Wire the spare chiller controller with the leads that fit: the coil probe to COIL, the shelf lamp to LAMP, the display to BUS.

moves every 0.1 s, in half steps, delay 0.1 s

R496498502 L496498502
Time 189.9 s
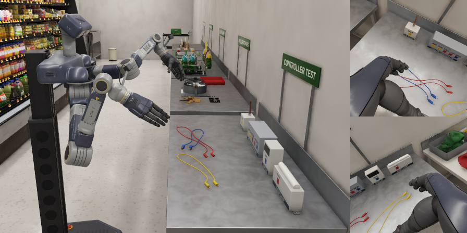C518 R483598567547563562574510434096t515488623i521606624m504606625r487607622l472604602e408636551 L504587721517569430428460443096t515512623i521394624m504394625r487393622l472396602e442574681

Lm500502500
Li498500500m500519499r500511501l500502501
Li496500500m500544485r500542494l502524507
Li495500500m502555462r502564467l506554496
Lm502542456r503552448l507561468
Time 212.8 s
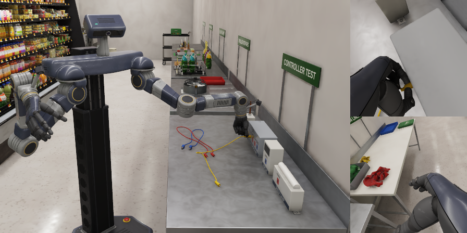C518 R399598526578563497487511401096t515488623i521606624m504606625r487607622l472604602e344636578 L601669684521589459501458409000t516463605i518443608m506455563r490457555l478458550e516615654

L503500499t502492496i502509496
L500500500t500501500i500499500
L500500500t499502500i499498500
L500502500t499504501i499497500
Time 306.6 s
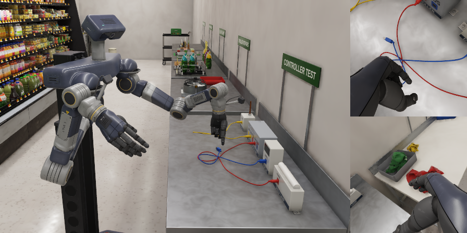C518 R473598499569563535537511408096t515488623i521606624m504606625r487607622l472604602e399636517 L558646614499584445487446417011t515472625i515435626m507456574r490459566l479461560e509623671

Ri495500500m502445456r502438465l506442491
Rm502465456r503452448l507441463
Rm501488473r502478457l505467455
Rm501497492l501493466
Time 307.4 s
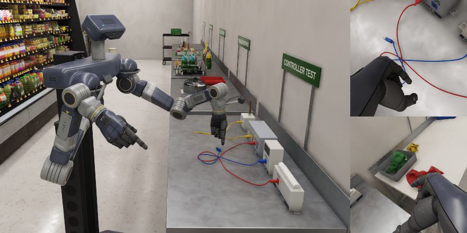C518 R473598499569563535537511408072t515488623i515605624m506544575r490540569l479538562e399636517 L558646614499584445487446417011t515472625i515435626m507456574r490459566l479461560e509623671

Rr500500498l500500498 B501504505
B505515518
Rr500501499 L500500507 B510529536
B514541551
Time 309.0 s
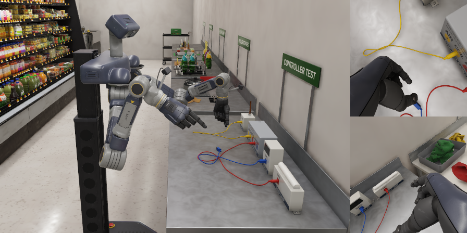C518 R519598547558563552560511420072t515488623i515605624m506544574r490540566l479539560e443636546 L572646680513584447508446417011t515472625i515435626m507456574r490459566l479461560e509623723

hold
hold
hold
hold
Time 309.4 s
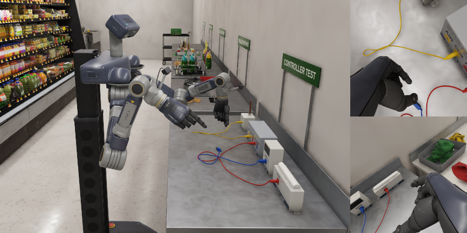C518 R519598547558563552560511420072t515488623i515605624m506544574r490540566l479539560e443636546 L571646680513584447508446416011t515472625i515435626m507456574r490459566l479461560e510623723

hold
hold
hold
hold
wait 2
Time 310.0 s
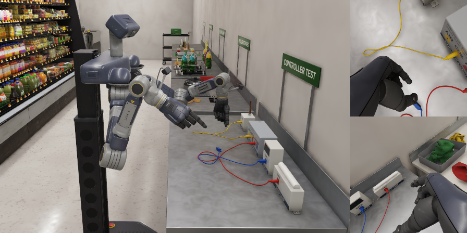C518 R519598547558563552560511420072t515488623i515605624m506544574r490540566l479539560e443636546 L571646680513584447508446417011t515472625i515435626m507456574r490459566l479461560e510623723

hold
R498500506t500501500i500498501
R509512523497492501500t500509502i500485502
R520526543497484501500t500511501i500483501
R532538565496476500500t500515501
R541548581493470500500t500511500i500490500
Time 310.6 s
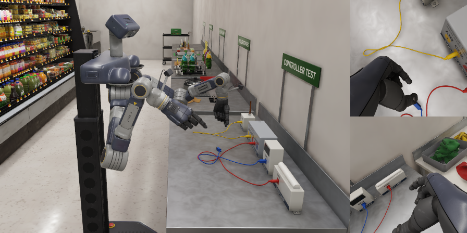C518 R522602552555564555564510424058t515495625i515592626m506544574r490540566l479539560e444638548 L571646680513584447508446417011t515472625i515435626m507456574r490459566l479461560e510623723

R545554590493468500500t500511500i500487500
R545556593494466498500t500512500i500487500e519534538
R545556590492466497500t500511500i500488500e515530536
R544556592492466497500t500510500i500489500e521528535
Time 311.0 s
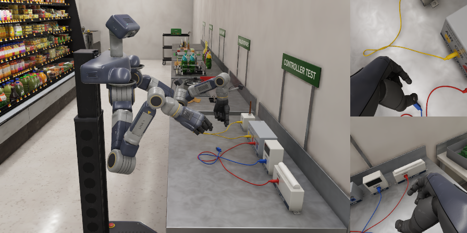C518 R531614571540566563581507442036t515510625i515577625m506544574r490540566l479539560e449646556 L572646680513584447508446417011t515472625i515435626m507456574r490459566l479461560e510623723

R545556593494466498500t500509500i500495500e523524534
R546558591494466498500t500509500i500495500e523518531
R546558591493466496500t500502499i500495499e523516527
R545556593493468496500t501517496i502479494m500500498r500500498l500501498e527512522
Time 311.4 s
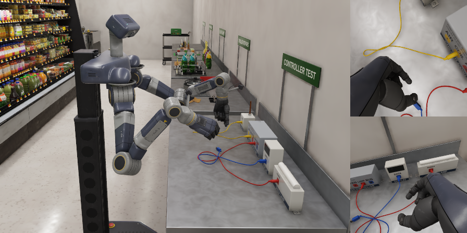C518 R541627592523570568594503465020t515521625i515569625m506544574r490540566l479539560e454651563 L572646680513584447508446417011t515472625i515435626m507456574r490459566l479461560e509623723

R545556593493468496500t500502500i500499500m501500500r500500499l501500500e530506519
R546556591494468494500t501517496i502487496m500500499r500500498l500500499e535500515
R546556591496466495500t499496502i498511503m500500501r500500501l500500501
R546556591496466495500i499508502
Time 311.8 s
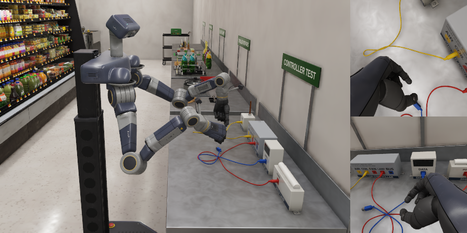C518 R551640612507572569600499491005t516531623i516559624m507544574r490540565l479539559e460653567 L571646680513584447508446417011t515472625i515435626m507456574r490459566l479461560e510623723

R546558591495468492500
R545556590495470492500
R537552580497474493500
R524548567499482494500e537490516
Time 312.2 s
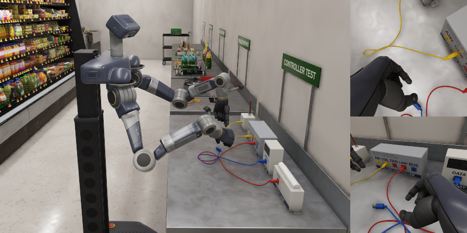C518 R561654633492575566598495517013t515527625i515566625m506544574r490540566l478539560e472651571 L572646680513584447508446417011t515472625i515435626m507456574r490459566l479461560e510623723

R510538547499492497500
R503526528501498498500
R498514515
R498504503500500500500
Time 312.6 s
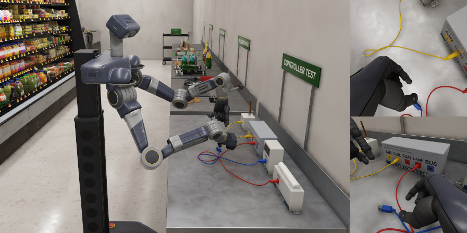C518 R564663644488575565596493527013t515527625i515566626m506544574r490540566l478539560e477650574 L572646680513584447508446417011t515472625i515435626m507456574r490459566l479461560e509624723

hold
hold
hold
hold
R497496501
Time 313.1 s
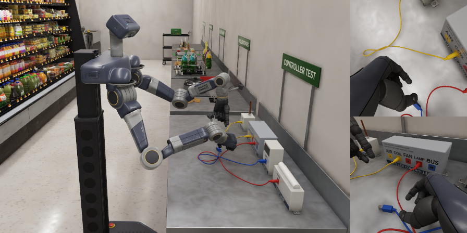C518 R564664645488575565596493527013t515527625i515566626m506544574r490540566l478539560e477650574 L572646680513584447508446417011t515472625i515435626m507456574r490459566l479461560e509624723

hold
hold
R497498501
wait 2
R493514522500492500500
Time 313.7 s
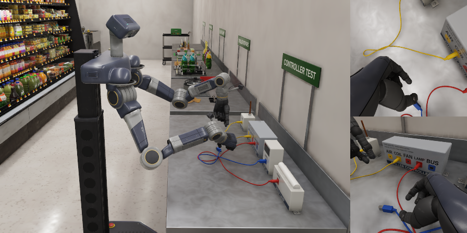C518 R564663645488575565596493527013t515527625i515566626m506544574r490540566l478539560e477650574 L571646680513584447508446417011t515472625i515435626m507456574r490459566l479461560e509624723

R489528540500484500500
R488534545500486500500
R489534543498490499500
R490530534498494499500
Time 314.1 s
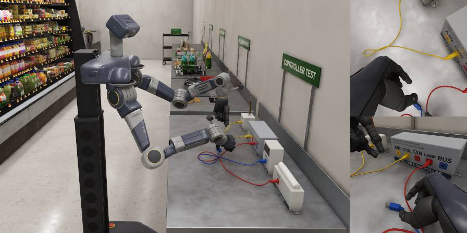C518 R562668652482575563594493534013t515527625i515566626m506544574r490540566l478539560e478650577 L572646680513584447508446417011t515472625i515435626m507456574r490459566l479461560e509623723

R492522521500498500500
R494512510
hold
R497500501
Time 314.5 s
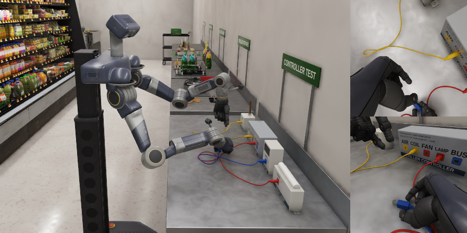C518 R561674657480575563593493537013t515527625i515566626m506544574r490540566l478539560e478651580 L571646680513584447508446417011t515472625i515435626m507456574r490459566l479461560e509623723

Rt500506500i500496500
Rt500507500i500495500
Ri500494500
Rt499506500i500494500
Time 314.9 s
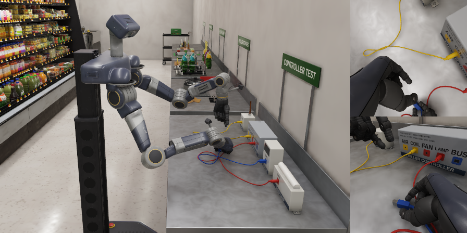C518 R561674657480576563593493537006t516532625i515563626m506544574r490540566l478539560e478652580 L571646680513584447508445417011t515472625i515435626m507456574r490459566l479461560e509624723

Rt499505500i501494500
Rt499502500i500497500
Rt500509497i501491497m500500499r500500499l501500499
Rt501516494i503484494m500500497r500500497l501500497
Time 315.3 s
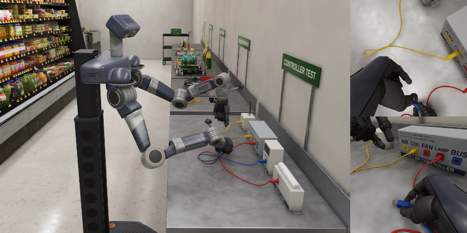C518 R561674657480575563593493537002t516534625i515560626m506544574r490540566l478539560e478652580 L571646680513584447508446417011t515472625i515435626m507456574r490459566l479461560e509624723

Rt501513495i502488495
Rt501510497i502491497m500500497r500500497
Rm500500497r500500497l501500498
Ri501491497m500500497l501500498
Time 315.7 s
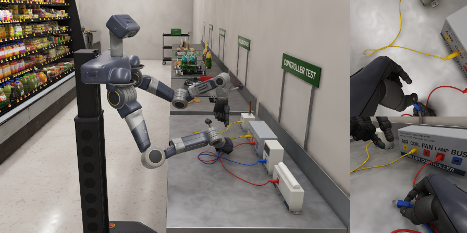C518 R561674657480576563593493537001t516535625i516558626m506544571r490540563l479539557e478652580 L572646680513584447508446417011t515472625i515435626m507456574r490459566l479461560e509624723

Rm500500497r500500497l500500498
Rm500500497r500500497l500500498
hold
R499494502m500500497r500501497l500501498
R499470502
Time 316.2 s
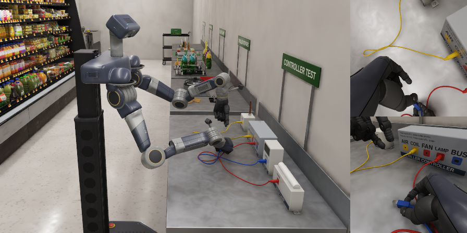C518 R561674657480576563593493537001t516535625i516559626m507544567r490540559l479539554e478652580 L571646680513584447508445417011t515472625i515435626m507456574r490459566l479461560e509624723

R498444499497504501500m500500497l500501498
R499442497490518508500e523476482
R503454495484534518500m500501498r500501499l500501499
R506472494482542521500t502512496i502489496
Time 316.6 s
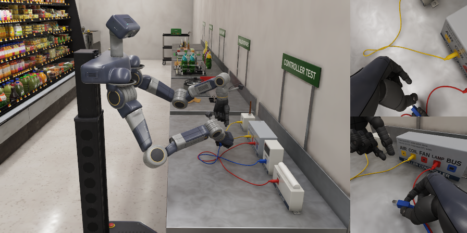C518 R561665657482577561595497531001t516535625i516558626m507544564r490541557l478541552e481649577 L572646680513584447508445417011t515472625i515435626m507456574r490459566l479461560e509623723

R506486494482544524500t502514495i502487495r499502499
R505494496484546528500t502516494i503485494
R506494494488546530500t501514495i502487495
R507494493492546531500t502516494i503485494
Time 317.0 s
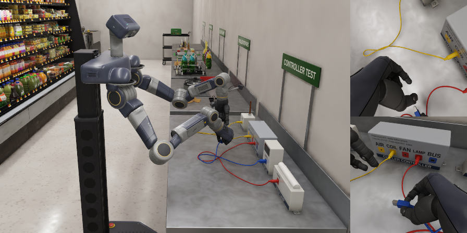C518 R563661655487582555598518498001t516536624i516558625m507545563r490542556l478541551e488644578 L571646680513584447508446417011t515472625i515435626m507456574r490459566l479461560e509623723

R507496493495546530500t502514495i502487495
R507496493498544532500t501509497i501492497
R507496493503544533500e532474520
R505496492507546530500e527478517
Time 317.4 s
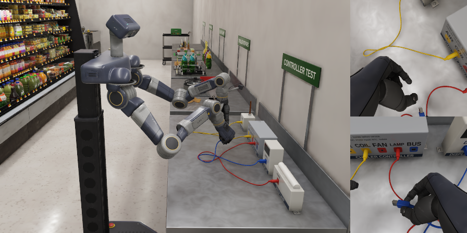C518 R565660653486581557585539464001t516536624i516559625m507545563r490543556l478542551e496639584 L571646680513584447508446417011t515472625i515435626m507456574r490459566l479461560e509623723

R506496490508546529500i501492498
R505498492512544529500
R504498490516544527500
R505500489517544525500
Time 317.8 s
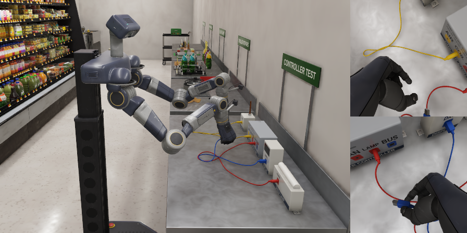C518 R567660652490574566556560442001t516536624i516559626m507545563r490543556l478542551e500636588 L571646680513584447508445417011t515472625i515435626m507456574r490459566l479461560e509624723

R505500489521544523500
R504502490523546519500
R501504491526546519500
R501504491528544516500e478522498
